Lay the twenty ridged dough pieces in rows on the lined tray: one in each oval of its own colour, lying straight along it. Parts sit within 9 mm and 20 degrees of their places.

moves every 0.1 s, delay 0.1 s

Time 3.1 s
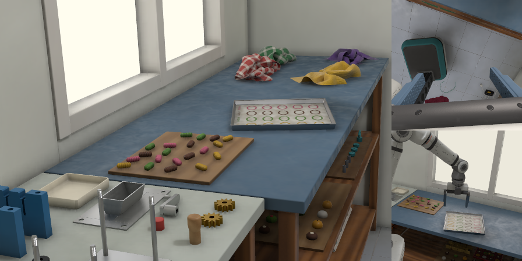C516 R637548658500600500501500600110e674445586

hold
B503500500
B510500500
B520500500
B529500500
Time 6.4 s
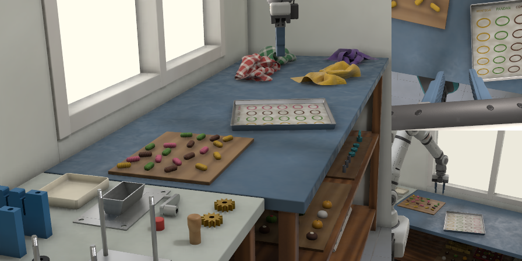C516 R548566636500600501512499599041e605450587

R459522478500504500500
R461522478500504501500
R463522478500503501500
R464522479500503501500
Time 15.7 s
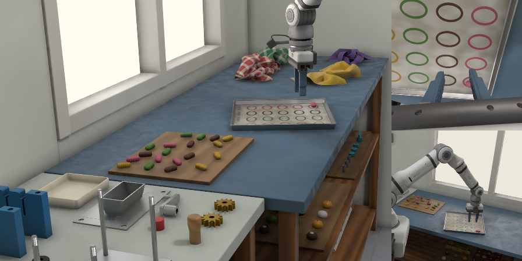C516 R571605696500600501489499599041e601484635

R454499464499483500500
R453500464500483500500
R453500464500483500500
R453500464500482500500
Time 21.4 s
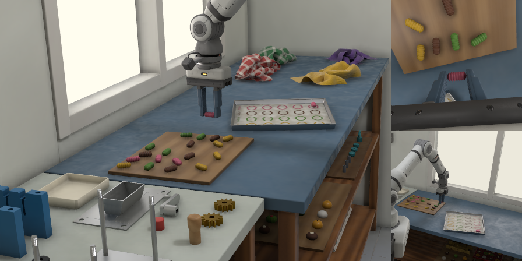C516 R507605646499600500417500556032e566486606

R545500540500520499500
R546499540500520500500
R546500540500519500500
R545500540501519500500
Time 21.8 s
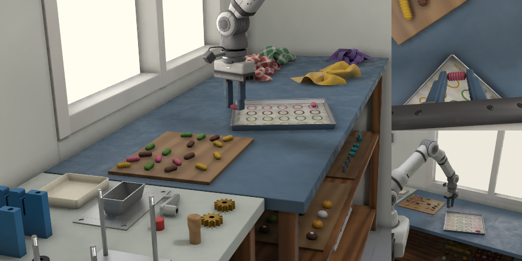C516 R525605663500600499435500576032e575484616

R545500541501519499500
R545500541500520499500
R546500540500520500500
R545500540500519500500
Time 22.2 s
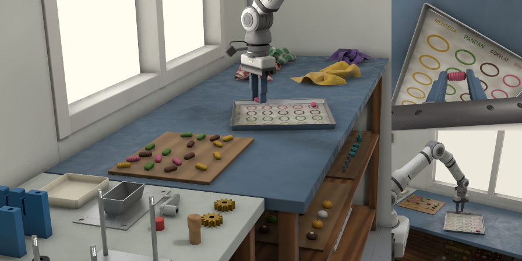C516 R542605679500600500458500591032e584484625

R545502540500519500500
R545506540500520499500
R543511538500520499500
R539514534501519500500
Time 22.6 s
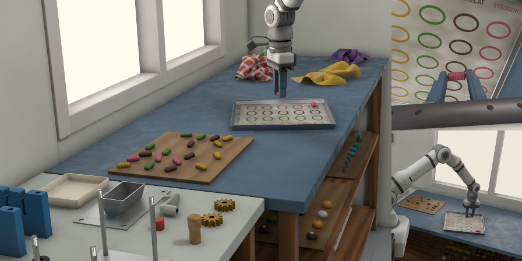C516 R560606696500600499485501599032e594487634

R530516526501516500500
R520515518501513500500
R510510509500507499500
hold
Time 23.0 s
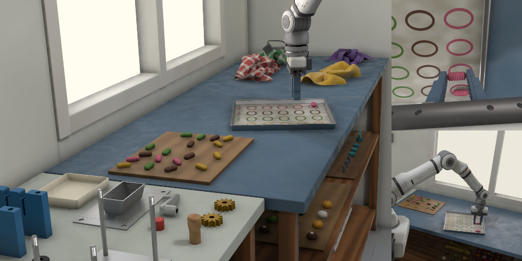C516 R573612708500600500508500600032e600494642

R500500500500500500500
hold
hold
R500506500
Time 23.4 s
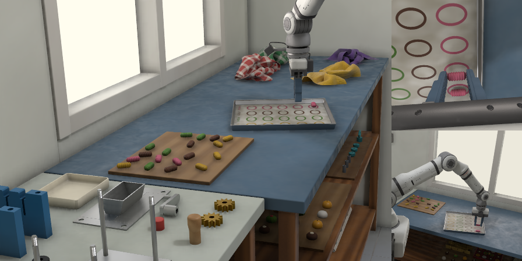C516 R573613709500600500510500599032e601495643

R500511499
R500513500
R499509500
R499506500
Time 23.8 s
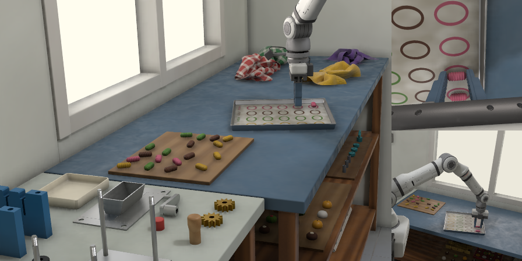C516 R573617709500600500510500599032e600497644

R500503500500500500509
R500501500
hold
hold
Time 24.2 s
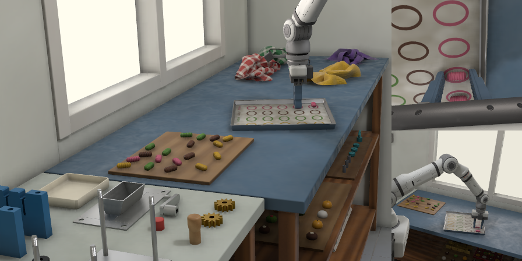C516 R573618709500600500510500599041e600498644

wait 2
R500488500
R499476498
R493471491500499500500
R484475480500497500500
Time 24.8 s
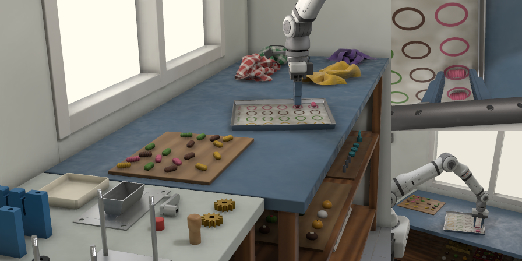C516 R573614708500600500510500599041e600495643

R474481468500496500500
R468486459500495500500
R465492454500495500500
R463497454500495500500
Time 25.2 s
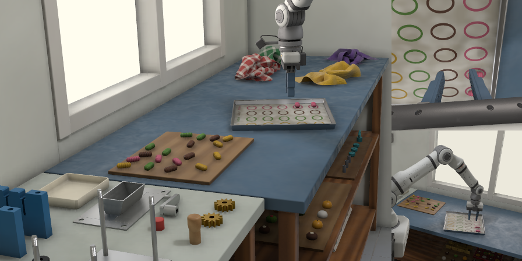C516 R564605697500600500505500600041e596486634

R463499454500495500500
R463500454499495500500
R464500453499495500500
R464500454500495500500
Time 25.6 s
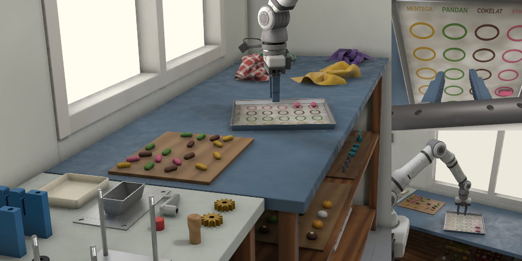C516 R550605678500600500498500600041e588480624

R464499454500495500500
R463500454500495500500
R463500454499494500500
R463500454499494500500
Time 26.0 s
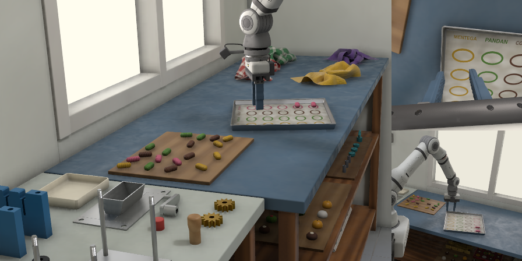C516 R536605658500600501491499600041e580477614

R464499454499495501500
R464500454500495501500
R464500454500495500500
R463500454500495500500
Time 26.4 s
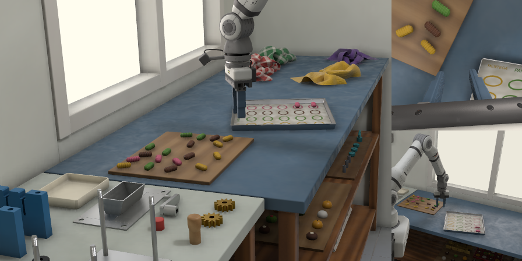C516 R522605639500600500484500599041e572477604

R463500454500495500500
R464500454500495501500
R464499454499495501500
R464500454499495500500
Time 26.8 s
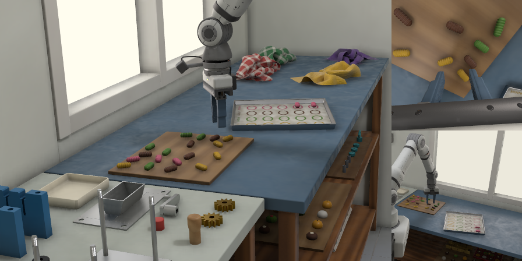C516 R508605620500600501477499597041e565478593

R463501454499495500500
R463503454500495500500
R466505456500495500500
R469507460500494500500
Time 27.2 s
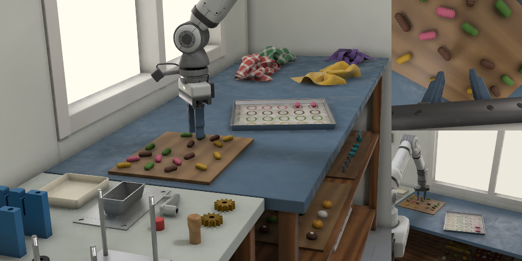C516 R493605601500600500470500595041e557482582

R476508470500495501500
R484507480500497501500
R493505490
R497501497499499500500
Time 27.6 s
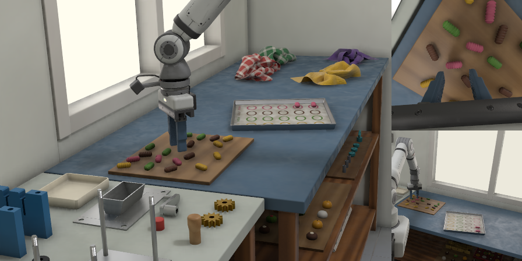C516 R484608588500600501464499593041e552488575

R500500500
hold
hold
R501508500500501500500
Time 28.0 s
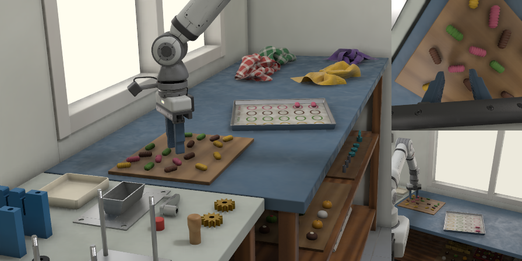C516 R483609587500600500463500593041e551489575

R502515500500503500500
R502519500
R501515501
R501510501
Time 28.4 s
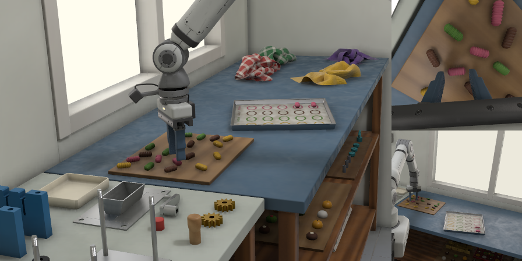C516 R483612587500600500465500594041e550491575

R500506500
hold
hold
R500500500500500500497
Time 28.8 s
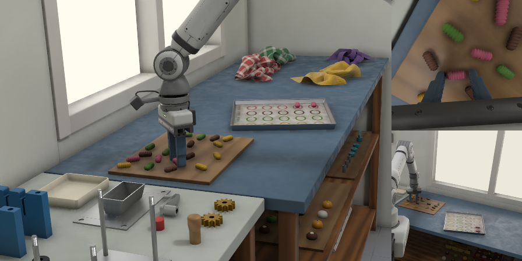C516 R483617587500600500466500594041e549493575

R500500500500500500496
hold
R500499500500500500497
hold
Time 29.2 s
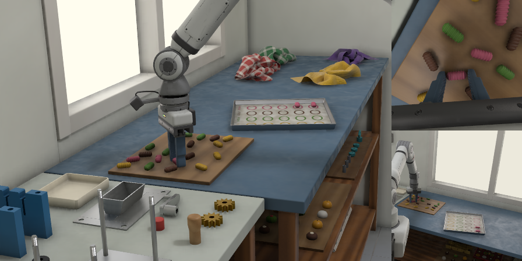C516 R483617587500600500466500594037e549493575

R500500500500500500497
R500500500
hold
hold
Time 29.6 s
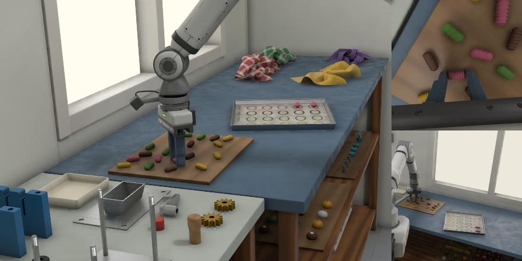C516 R483616587500600500466500594032e549493575

hold
R500489500
R502479502
R507474510500501501500
R515478520500503500500
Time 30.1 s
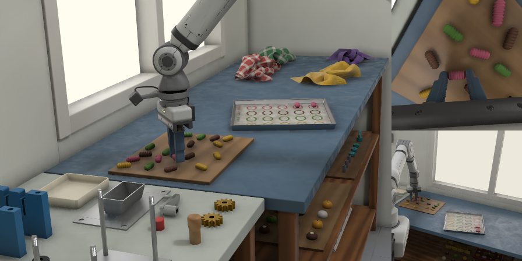C516 R483612588500600500466500594031e550491575

R522483533500504500500
R528487541500504500500
R532493546500505500500
R533497547500505500500
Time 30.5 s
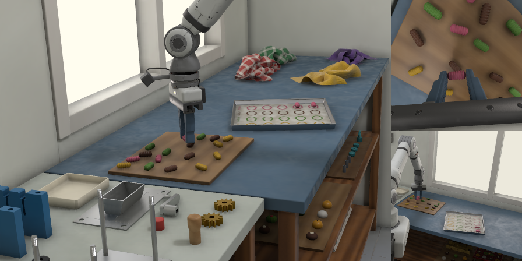C516 R489606597500600500469500595031e556483581

R532500547500505500500
R532500547500505499500
R532500547501505499500
R532499547501505500500
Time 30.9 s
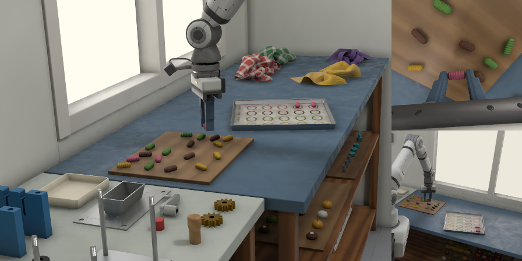C516 R503605619500600499477501597031e563480592

R533499546500505500500
R533500546500505500500
R532500547500505500500
R532500547501505500500
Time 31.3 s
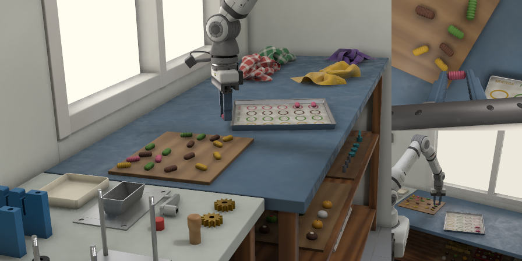C516 R516605638500600499484500599031e569479603

R532500547501505499500
R532500546500505499500
R532500547500505500500
R532499547500505500500
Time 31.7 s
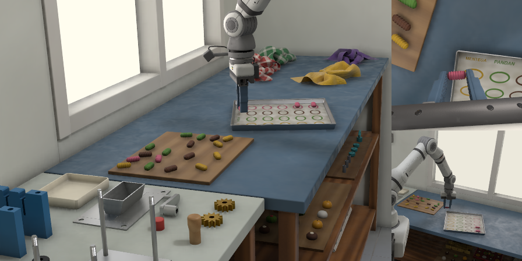C516 R528605657500600500490500600031e576480613

R533500546500505500500
R532500546501505500500
R532500547501505500500
R532500547500504500500
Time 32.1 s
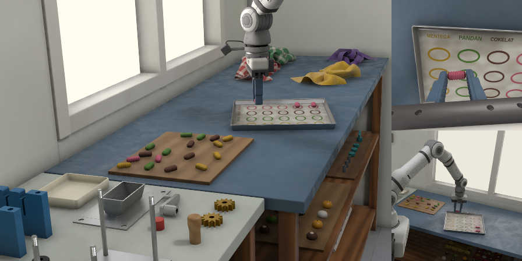C516 R541605676500600500497500600031e583483624

R532503547500504500500
R532506546500505500500
R530511544501505499500
R528514540501505499500
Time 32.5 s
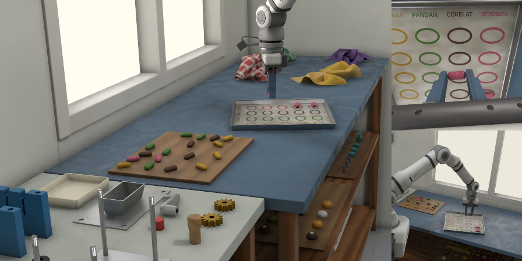C516 R553606695499600499504501600031e590489634

R521516530501504500500
R514515521500504500500
R507510510500502500500
hold
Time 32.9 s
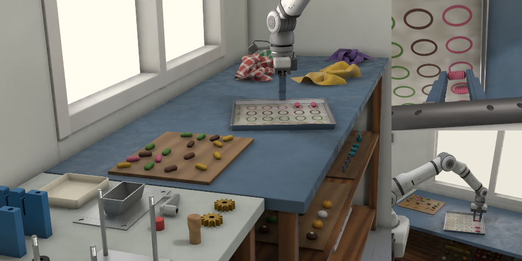C516 R562612709500600500510500600031e595498642

hold
hold
hold
R500505500
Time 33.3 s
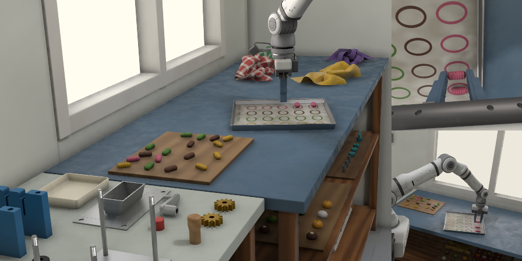C516 R562613710500600500510500599031e595500642

R500510500
R500513500
R499510500
R500505500
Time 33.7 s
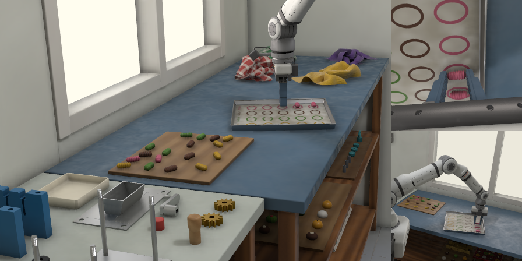C516 R562616710500600500510500599031e594502643

R500503500501500500510
hold
R500500500500500500500
hold
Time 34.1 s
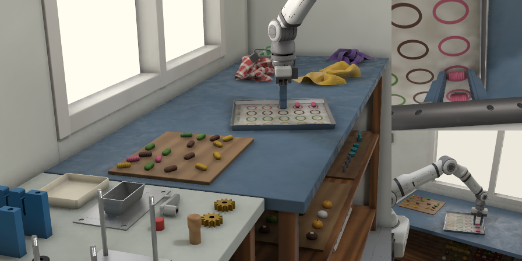C516 R562618710500600500510500599040e594502643

R500500500
hold
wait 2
R500488500
R499476498500501500500
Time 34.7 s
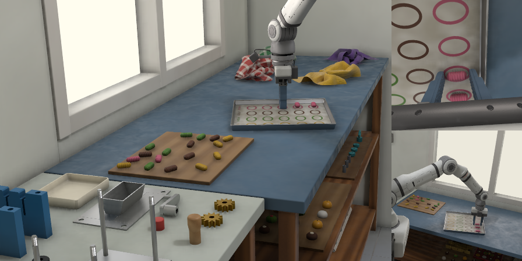C516 R562618710500600500510500599041e594503643

R491470491500504500500
R482475481500507500500
R470481471500510500500
R463486462500512500500
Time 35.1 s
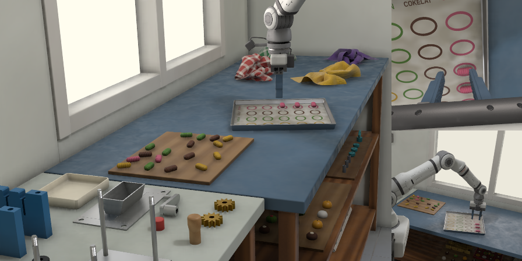C516 R559608706500600500515500599041e593495639

R458492457500512500500
R457497456500512500500
R458499457499513500500
R458500457499513500500
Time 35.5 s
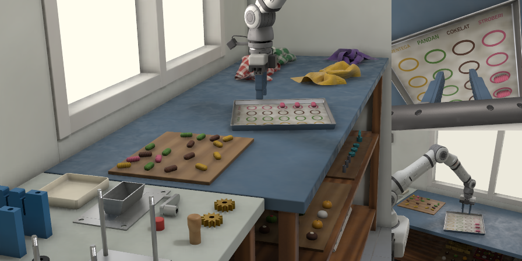C516 R541604687500600501534499594041e585488630

R458500457500513500500
R457500456500512500500
R458499457500513500500
R458500457499513501500
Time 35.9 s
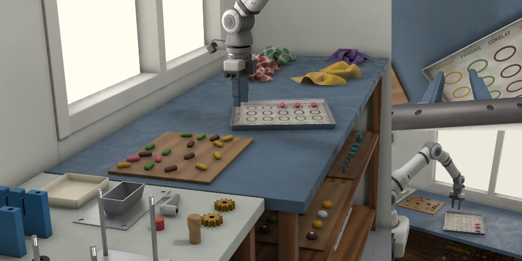C516 R525604669500600501550499587041e576486620

R458500457499513501500
R458500456500512500500
R458500456500512500500
R457500457500513500500
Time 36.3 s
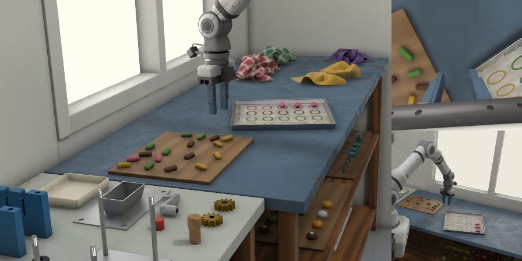C516 R510604654500600500563500578041e567487610

R458500457500513500500
R458500457500513501500
R458500456499512501500
R458499457499512500500
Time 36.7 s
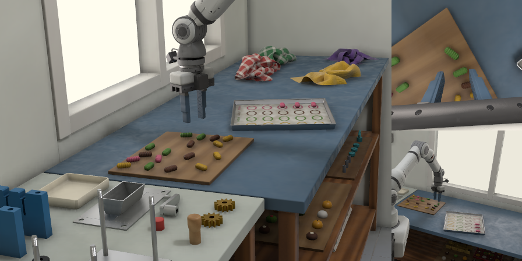C516 R492605633500600501577500563041e559490600

R457499457500513500500
R458500457500513500500
R458501457500513501500
R458503458500512501500
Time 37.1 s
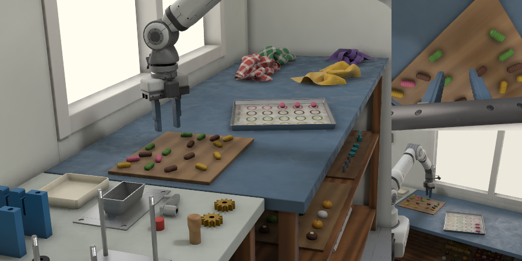C516 R475604615501600500587499549041e551496590

R460506459500512500500
R464508462500512500500
R472508471500511501500
R481507481500508501500
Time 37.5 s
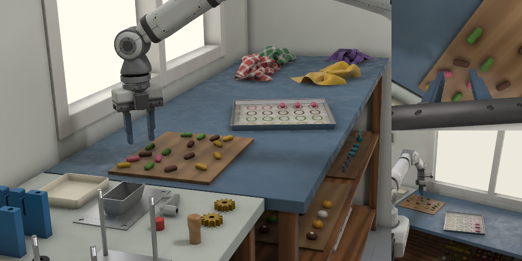C516 R460607599501600501594499533041e543508581

R491504491499505501500
hold
hold
hold
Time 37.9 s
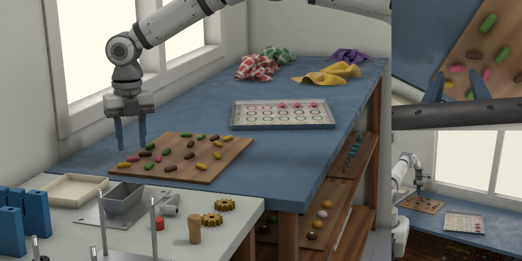C516 R457608595500600500596500527041e541514578

hold
R500508500
R500515501500499500500
R500519500
R500515500
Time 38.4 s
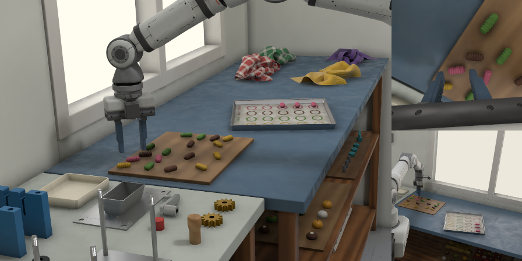C516 R457610595500600500596501527041e540515579

R500510500
R500506500
hold
hold
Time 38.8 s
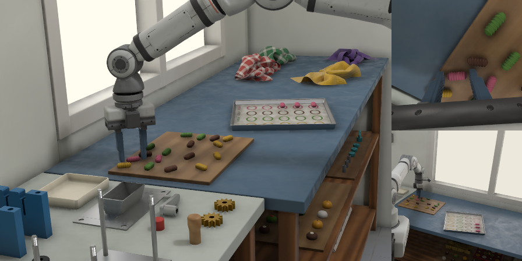C516 R457616595500600500596500528041e539518579

R501500500500500500497
hold
hold
R500499500500500500496
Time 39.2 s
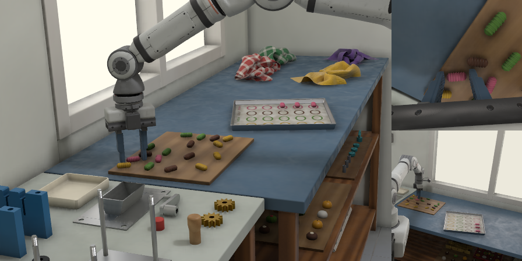C516 R457616595500600500596500528038e539519579

hold
R500499500501500500497
hold
R500500500500500500497
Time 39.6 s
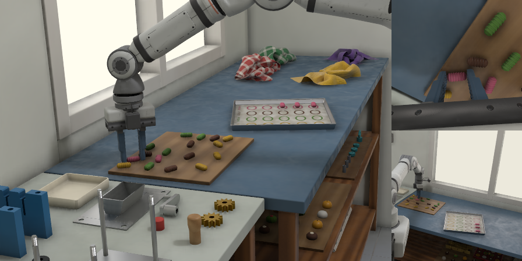C516 R457616595500600500596500528034e539518579

hold
hold
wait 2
R500490500
R502479501
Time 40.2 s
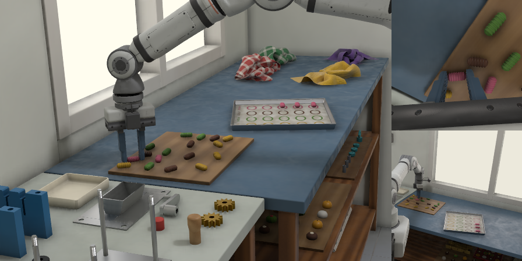C516 R457616595500600500596500528031e539519579

R508474509500497500500
R517477519500493500500
R526483531500489500500
R533487539500488500500
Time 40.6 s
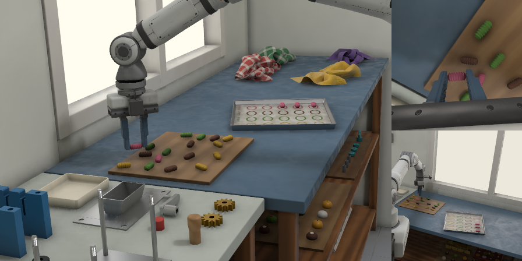C516 R460608599500600500595500532031e542511580

R537492543500488500500
R538496544500488500500
R538499544500487499500
R538500544500487499500
